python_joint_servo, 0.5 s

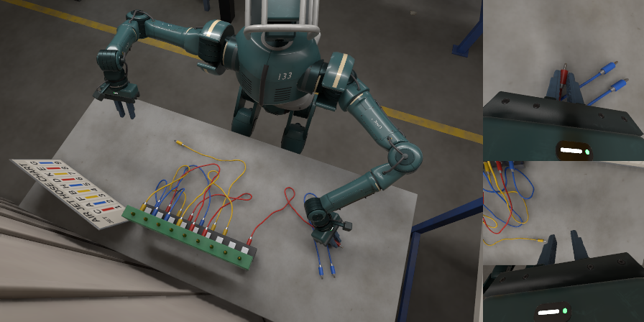R joints 120 97 -97 119 -86 94 13, 361 -432 1033, 32 6 -95, 17 -99 0, 28. L joints 93 54 -122 102 -125 84 132, 470 408 816, 16 58 -80, 96 -27 0, 13. Torso joints 353. Base. Camera 742 191 1935, -36 -18 -91, -37 93 -3
right.servo_j([2.102, 1.701, -1.694, 2.085, -1.498, 1.633, 0.230])
right.gripper.move(0.028)
left.servo_j([1.632, 0.943, -2.128, 1.773, -2.177, 1.464, 2.308])
left.gripper.move(0.013)
torso.move(0.353)
base.move(0.000, 0.000, 0.000)

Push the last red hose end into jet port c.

left.servo_j([1.663, 0.945, -2.108, 1.799, -2.153, 1.506, 2.296])
left.gripper.move(0.000)
